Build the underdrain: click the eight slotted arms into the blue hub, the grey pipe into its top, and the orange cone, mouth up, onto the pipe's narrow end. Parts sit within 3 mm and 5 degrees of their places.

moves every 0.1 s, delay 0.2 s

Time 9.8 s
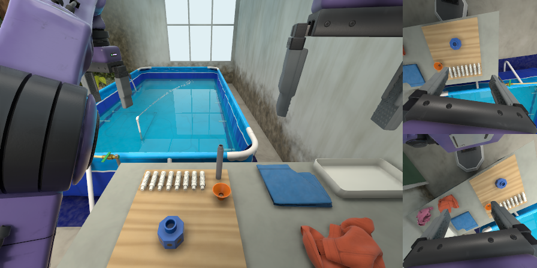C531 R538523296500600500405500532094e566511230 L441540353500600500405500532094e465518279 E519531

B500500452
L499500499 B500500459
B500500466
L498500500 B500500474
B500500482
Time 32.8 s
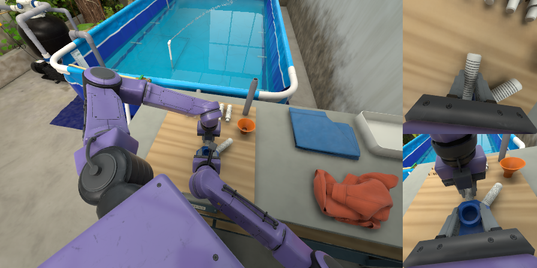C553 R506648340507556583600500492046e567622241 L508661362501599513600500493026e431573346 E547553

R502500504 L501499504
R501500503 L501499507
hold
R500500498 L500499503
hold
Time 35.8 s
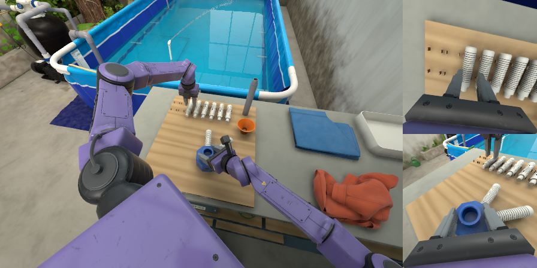C553 R505648340447554565577500564060e587608240 L484656421502599510598500479034e440572350 E547553

hold
hold
R500501499 L500508500
R500502499 L500515500
R500503499 L500521500
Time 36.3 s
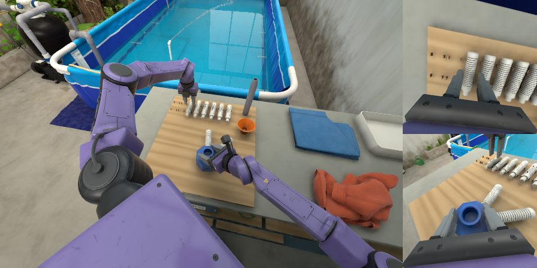C553 R505648340445554563575500566060e588607240 L484657423503599510598500479034e441573350 E547553

R500503500 L500520500
L500517500
L500511500
L501505500
hold
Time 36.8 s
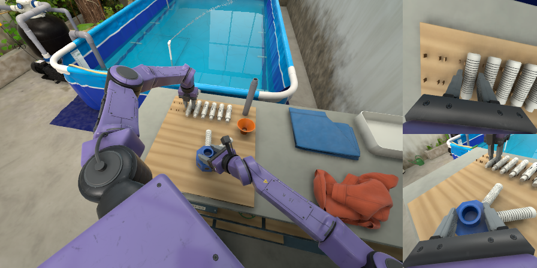C553 R505649340445554563575500566060e587607240 L484664423502599510598500479034e443575351 E547553

hold
R500500500500500500460 L500500499500500500466
R500500500500500500460
R500500499500500500460
R500500500500500500490 L500500500
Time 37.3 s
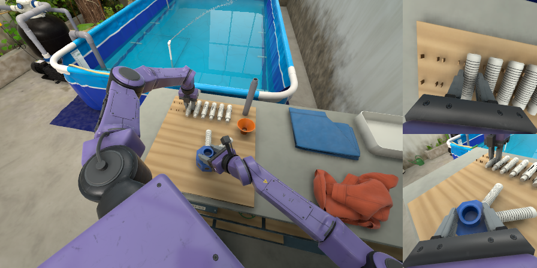C553 R505649340445554563575500566044e587607240 L484666423502599510598500479026e444576351 E547553

R500500500500500500490 L500499500
R500500500500503500490 L500492500
R501500500500506500500 L501484498
R501500500499512500500 L505473489
R501500500499517500500 L511467478
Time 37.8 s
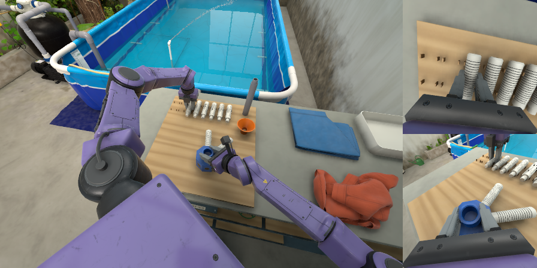C553 R505649340445554564576500565044e587607240 L484665423502599510598500479026e444576351 E547553

R502500501500521500500 L519470462500498500500e472492491
R502500501500523500500 L525479450499497500500
R503500501500524500500 L530489442499496500500
R503500501500524500500 L531496439499495500500
R503499501500524501500 L532499438499494500500
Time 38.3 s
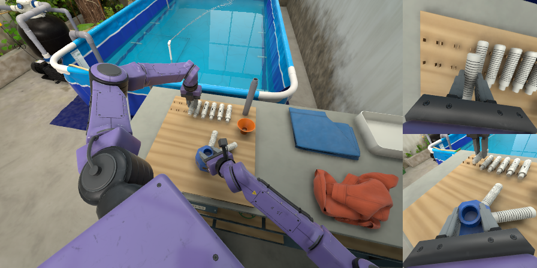C553 R505648340462554575589500545044e583616237 L489653412502599511598500481026e434571348 E547553

R502500501500523500500 L532500437500494500500
R501500500500523500500 L531501438500494500500
R501500499500521500500 L528504441499495500500
R501500499500518500500 L521513452499496500500
R501499500500513501500 L514520463
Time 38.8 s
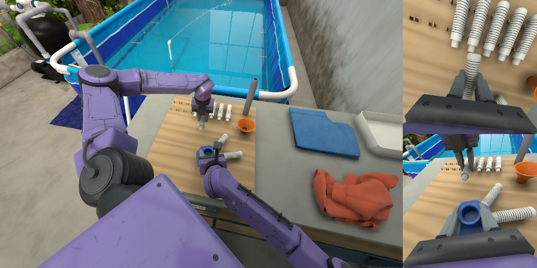C553 R506648340491554583599500511044e573622238 L503652386502599511599500489026e430571346 E547553

L506522476
R500499500500503500500 L502519486
R500499499500501500500 L500511493
L500505497
hold
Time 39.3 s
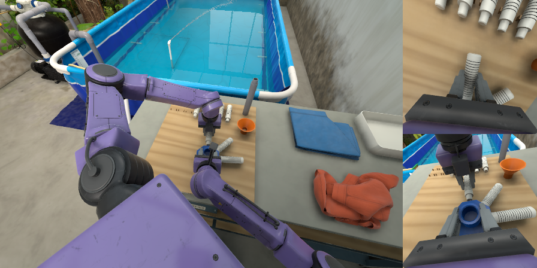C553 R507648340506554584600500493044e568622240 L509659370501599511600500492026e433572347 E547553

hold
hold
L500500497500499500500
L499500494
L499500490
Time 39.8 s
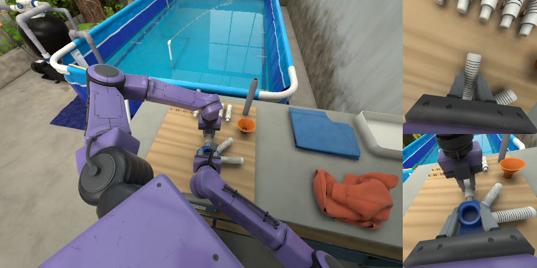C553 R507648340507554584600500492044e568622241 L509661370501599510600500492026e433572347 E547553

L499499489
L499499487
R500500500 L499499486
R500500502 L499500484
R500502503 L499500483
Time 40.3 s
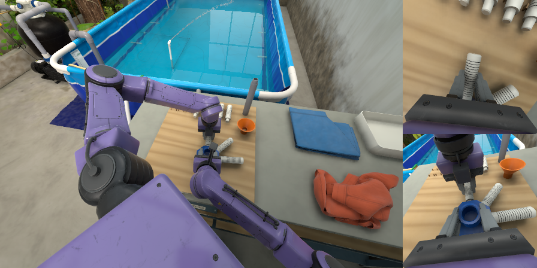C553 R507648340506554584600500492044e568622241 L508661366501599510600500493026e432572347 E547553

R500502505 L499500484
R500503506 L499500483
L499500485
L500500487
R502502507 L500500494
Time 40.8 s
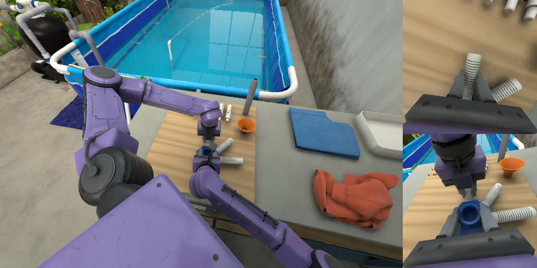C553 R506648340507555583600500492044e568622241 L508661362501599512600500493026e431572347 E547553

R502501506 L501500500
R502501504 L501500504
R502500503 L502499507
R501500500 L501499506
R500500499e499503497
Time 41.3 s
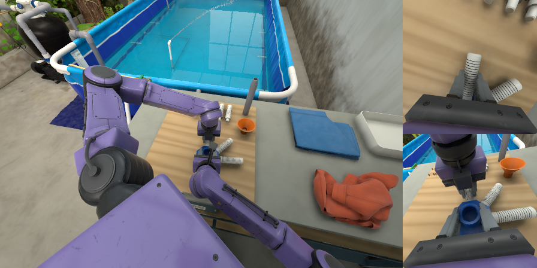C553 R507648340507555583600500492044e568622241 L508661362501599512600500493026e431572347 E547553

Re499503497
hold
hold
L500500502499500501510
L500500502499500501508
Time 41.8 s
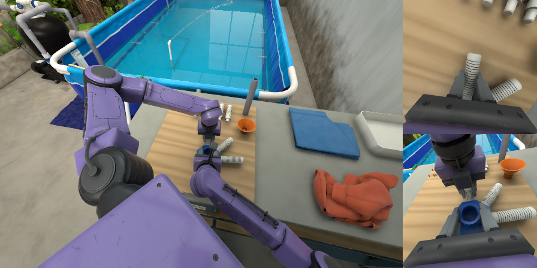C553 R507649341507554584600500492044e567623241 L508661363502599511600499493026e431572347 E547553

hold
hold
R500500499500500500516 L500499500
L500494501
L500488505
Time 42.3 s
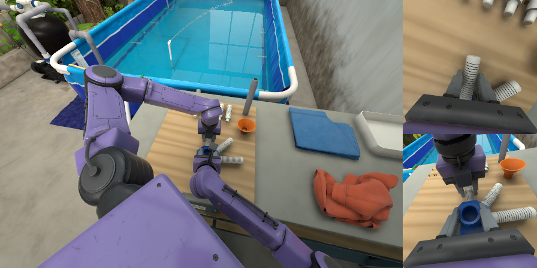C553 R507649340507554584600500492044e567623240 L508661364501599511600500493034e432572347 E547553

R500499500500497500500 L498481513
R500498500500493500500 L496479524500501500500
R500497500500487500500 L492484539500503500500
R499498500499483500500 L488493552500504500500
R499498500499479500500 L485500562500505500500
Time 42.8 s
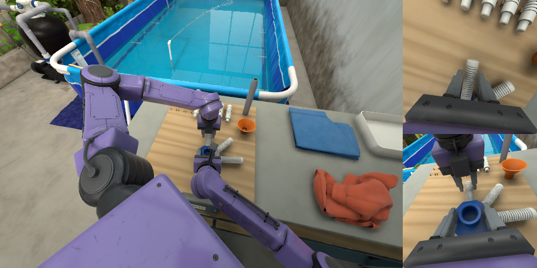C553 R507648340504554584600500496060e569623240 L508656368501599511600500492034e430571346 E547553

R498499500500478500500 L483503566500505500500
R498499500500477501500 L482504567500505500500
R498499499500477501500 L483504567501505500500e519502508
R498499499500477501500 L483503566501505500500
R498500499500477500500 L484504563501505500500
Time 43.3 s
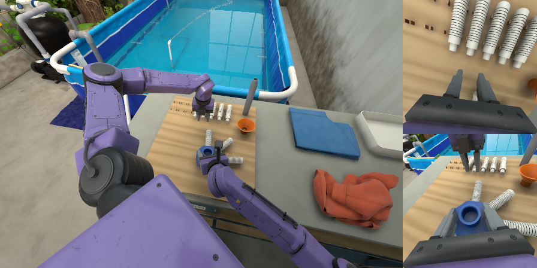C553 R506648340479555581597500525060e577620237 L501655393502600509599500486034e433570347 E547553

R498500498500477500500 L487503553501504500500
R499500498500478500500 L491503539
R500499499500482501500 L495501522
R500499499500487501500 L498500509501501500500
hold
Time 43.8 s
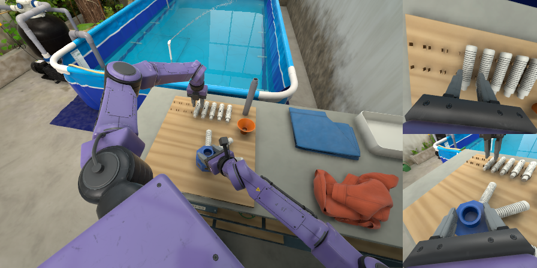C553 R505648340453555569583500556060e586611238 L495656418502600509598500479034e445572351 E547553

L499500500
R499500499500499500500
hold
hold
R500501500 L500508499
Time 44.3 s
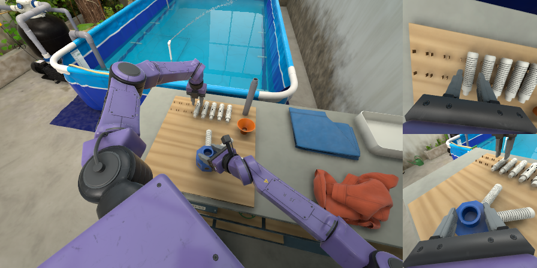C553 R505647340445554564576500565060e588606240 L494656421502599510598500478034e446573352 E547553

R500502500 L500516500
R499503499 L500521500
L501520501
L501516500
R500500500 L500511499
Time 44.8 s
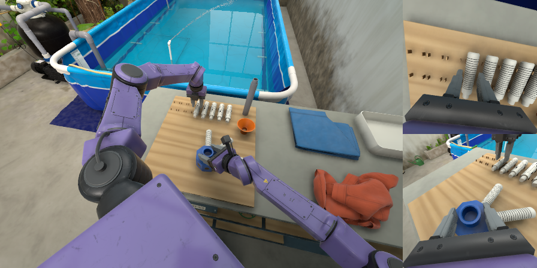C553 R505648340445554563576500565060e588606241 L494661421502599510598500478034e448574352 E547553

hold
R500500500
L500501500
R500500500500500500460 L500500500500499500466
R500500500500500500460
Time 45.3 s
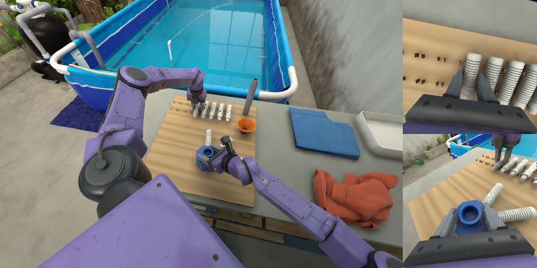C553 R505648340445554563576500565060e588606240 L494665421502599510598500478034e449576352 E547553

R500500500500500500460
R500500500500500500490
R500500500500500500490 L500500500
R500500500500500500490
L500499500
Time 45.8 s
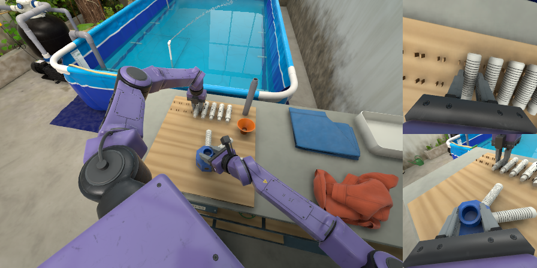C553 R504648340445554563576500565046e587606241 L494665421502599510598500479026e449576352 E547553

R500500500500503500500 L500493500
R500500500500506500500 L501485498
R501500500500512500500 L503474491
R501500500500517500500 L506468481
R502500500500521500500 L511470466500499500500
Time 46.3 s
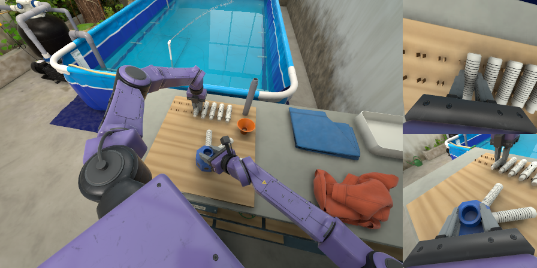C553 R505648340447554565578500563046e587608240 L494664421502599510598500479026e448575352 E547553

R502500501500523500500 L514478453500497500500
R502500501500523500500 L517488443499496500500
R502500502499524500500 L519495439499495500500
R502500501500524500500 L520499437499494500500
R502500501500523500500e476513504 L520500437499494500500
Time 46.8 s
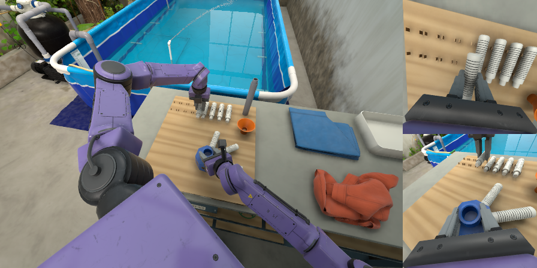C553 R505649340468554578592500538046e581618237 L499653406502599511598500482026e437570349 E547553

R502500500500523500500 L518503439499494500500
R502500500500522500500 L516506444499495500500
R502500500500518501500 L511514454499496500500
R501499500500513501500 L507520466
L503521479
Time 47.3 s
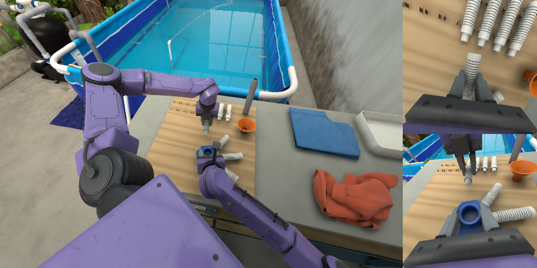C553 R506648340497554584600500504046e571622239 L507653380501599511600500490026e432570347 E547553

L501517488500500500500
R500499499500501500500 L500510494
hold
hold
L500500499
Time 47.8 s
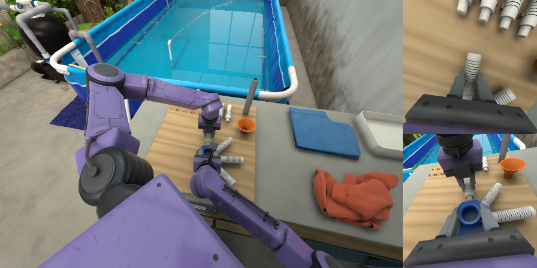C553 R507648340506554584600500492046e568622240 L509660370501599510600500492026e433571347 E547553

hold
hold
L499500497500499500500
L498500494
L498499491
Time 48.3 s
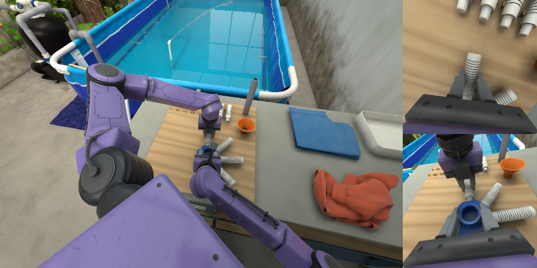C553 R507648340507555584600500492046e568622241 L509661370501599510600500492026e433571348 E547553

L499499489
L499499488
L499500486
R500501501 L499500484
R500502503 L499500483
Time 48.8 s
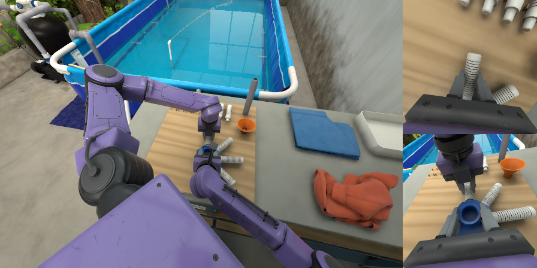C553 R507648340507555584600500492046e568622241 L508661366501599510600500493026e432572347 E547553

R500502505 L499500484
R500503506 L499500484
L499501485
L500500488
R502502507 L501500494
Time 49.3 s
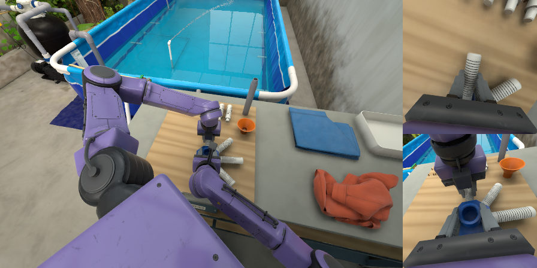C553 R506648340507555583600500492046e567622241 L508661362501599513600500493026e431572347 E547553

R502501505 L501500500
R502501504 L501500505
R501500502 L501499507
L501499506
hold
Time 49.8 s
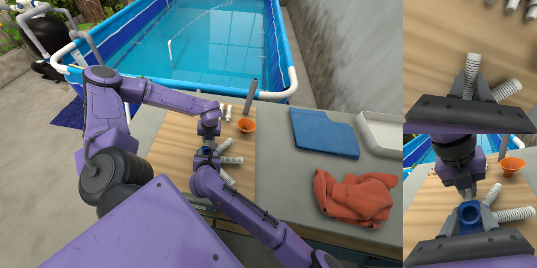C553 R507648340507555583600500492046e567622241 L508661362501599512600500493026e431572347 E547553

hold
hold
L500500503499500501510
L500500503499500501508
hold
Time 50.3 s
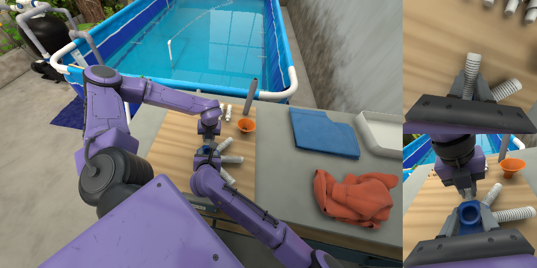C553 R507648341507555583600500492046e567622241 L508661363501599511600499493026e431572347 E547553

hold
R500500499500500500514 L500499500
L501494501
L501488504
R500499500500497500500 L500482512
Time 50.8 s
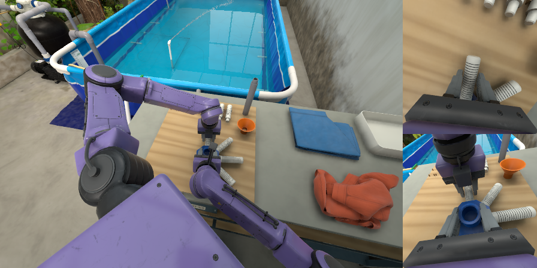C553 R507648340507554584600500492051e568622241 L508661364500599510600500493034e432572347 E547553

R500498500500493500500 L499479521500501500500
R499498500500487500500 L498484536500503500500
R499498500500483501500 L498492549500504500500
R499498500500479501500 L497499559500505500500
R499498500500477500500 L497503564500505500500
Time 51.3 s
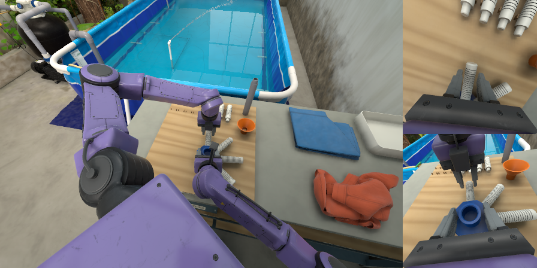C553 R506648340501554584600500499060e570622240 L508654371501599510600500492034e431571347 E547553

R498499500500477500500e521492493 L496504566501505500500
R498499499500477500500 L496504566501505500500e527502509
R498500499500477500500 L496504565501505500500
R498499499500477500500 L496504561501505499500
R498500499500477501500 L497504550501504499500
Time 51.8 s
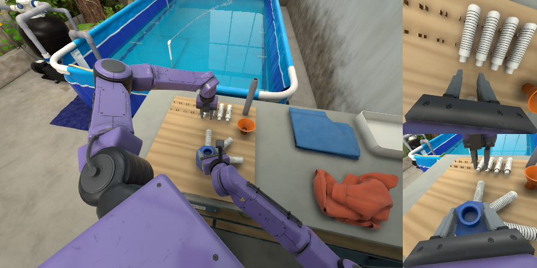C553 R506648340474555579595500532060e579619237 L506655398501600510599500485034e440569350 E547553

R498500499500478501500 L498502536501503500500
R499500499500482501500 L499501520501502500500
R500499499500487500500 L500500509
hold
hold
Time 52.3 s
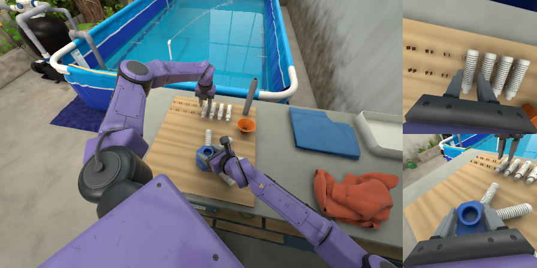C553 R505647340449554567579500561060e587609239 L505656418502599510598500479034e452572353 E547553

hold
hold
R500500499
hold
L500504500
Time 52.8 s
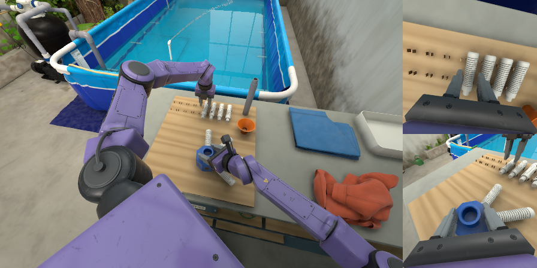C553 R505647340445554563576500565060e588606241 L505656418502599510598500479034e453572353 E547553

R500501499 L501511500
R500502500 L501518500
R500503500 L501521499
R499503500 L500519500
L500514499
